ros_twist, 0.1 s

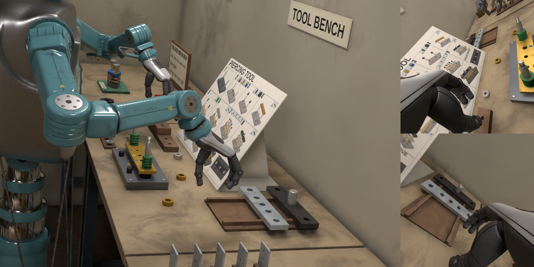R 481 -415 945, 0 0 -100, 100 -3 0, 58, tips 15 10 124, 24 83 125, 6 83 125. L 401 141 986, 1 0 -100, -76 64 -1, 34, tips 15 -22 125, 24 -71 125, 6 -71 125. Base. Camera 105 -1784 1520, 22 93 -31, 97 -19 12

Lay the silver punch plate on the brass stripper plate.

right_twist: {linear: {x: 0.000, y: 0.000, z: 0.000}, angular: {x: 0.00, y: 0.00, z: 0.00}}
right_gripper: {position: 0.058}
right_thumb: {thumb_x: 0.000, thumb_y: 0.000, thumb_z: 0.000}
right_index: {index_x: 0.000, index_y: 0.000, index_z: 0.000}
right_middle: {middle_x: 0.000, middle_y: 0.000, middle_z: 0.000}
left_twist: {linear: {x: 0.000, y: 0.000, z: 0.000}, angular: {x: 0.00, y: 0.00, z: 0.00}}
left_gripper: {position: 0.034}
left_thumb: {thumb_x: 0.000, thumb_y: 0.000, thumb_z: 0.000}
left_index: {index_x: 0.000, index_y: 0.000, index_z: 0.000}
left_middle: {middle_x: 0.000, middle_y: 0.000, middle_z: 0.000}
cmd_vel: {linear: {x: 0.014, y: -0.132}, angular: {z: 0.52}}
